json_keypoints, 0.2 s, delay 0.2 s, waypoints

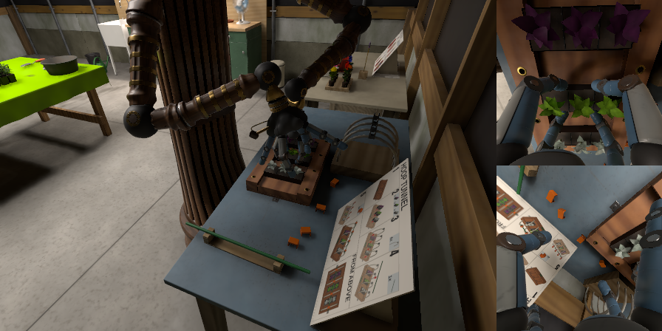R 611 -126 999, 43 9 -90, -31 95 -5, 135, tips 0 -82 179, 145 0 158, 0 73 179, -146 0 158. L 456 41 865, 1 -1 -100, 41 91 0, 72, tips 0 45 178, 44 1 178, -1 -46 178, -46 -1 178. Base. Camera 1027 -750 1510, -59 55 -58, 70 71 -4
{"right": {"points": [559.4, -137.6, 1106.9, 634.5, -199.8, 1002.6, 586.7, -52.8, 995.3], "thumb": [0.0, -81.5, 179.2], "index": [145.4, 0.3, 158.2], "middle": [0.1, 72.9, 179.3], "ring": [-145.9, 0.0, 157.7]}, "left": {"points": [454.2, 41.8, 984.8, 474.3, 83.1, 864.8, 436.7, -0.6, 864.8], "thumb": [0.0, 45.3, 178.3], "index": [44.2, 0.9, 178.3], "middle": [-0.8, -46.1, 177.9], "ring": [-45.9, -0.7, 178.2]}, "base": [0.0, 0.0, 0.000]}

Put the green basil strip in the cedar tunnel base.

{"right": {"points": [559.5, -137.5, 1106.8, 631.9, -191.7, 1002.2, 589.4, -61.0, 995.6], "thumb": [0.0, -73.5, 179.2], "index": [146.2, 0.3, 157.6], "middle": [0.1, 60.9, 179.3], "ring": [-146.4, 0.0, 157.6]}, "left": {"points": [454.7, 40.8, 985.6, 471.1, 76.3, 865.9, 440.2, 6.4, 865.4], "thumb": [-1.0, 32.0, 174.1], "index": [26.8, -10.2, 171.2], "middle": [10.8, -27.2, 169.9], "ring": [-26.2, 11.4, 171.2]}, "base": [0.0, 0.1, 0.000]}
